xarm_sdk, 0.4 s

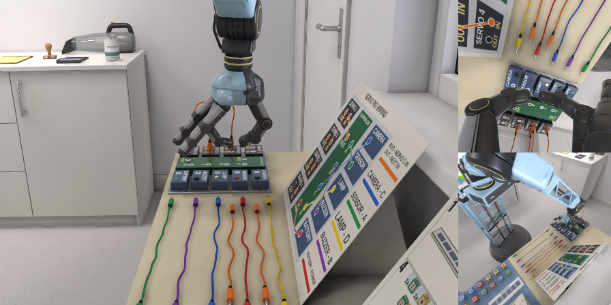R 686 120 114, -2 8 -100, -100 4 2, 13, tips 0 -19 158, 30 124 157, 0 17 160, -30 125 156. Base. Camera 339 -862 463, 30 89 -33, 95 -33 -2
arm.set_servo_cartesian([686.2, 119.6, 114.1, 178.9, 4.4, -92.4])
arm.set_gripper_position(75)
arm.move_thumb(0.0, -19.4, 157.9)
arm.move_index(30.3, 124.3, 157.2)
arm.move_middle(0.0, 17.4, 160.0)
arm.move_ring(-30.3, 125.0, 156.4)
base.move(0.0, 0.0, 0.0)

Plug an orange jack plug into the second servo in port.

arm.set_servo_cartesian([644.6, 34.8, 79.4, 179.2, 0.1, -108.1])
arm.set_gripper_position(74)
arm.move_thumb(0.0, -19.3, 158.0)
arm.move_index(30.3, 124.8, 157.5)
arm.move_middle(0.0, 17.5, 159.9)
arm.move_ring(-30.3, 124.9, 156.5)
